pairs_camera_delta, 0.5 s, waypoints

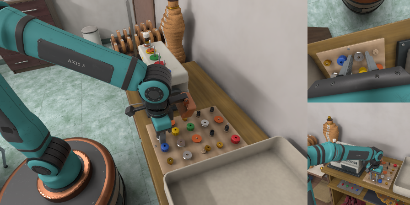R 23 114 630, 8 73 67, -29 -63 72, 37. Camera 530, -8 -73 -67

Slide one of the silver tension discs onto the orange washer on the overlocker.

position x=+0 y=-3 z=-2 rotation rx=+0.0 ry=+0.0 rz=+0.1 grip=-37
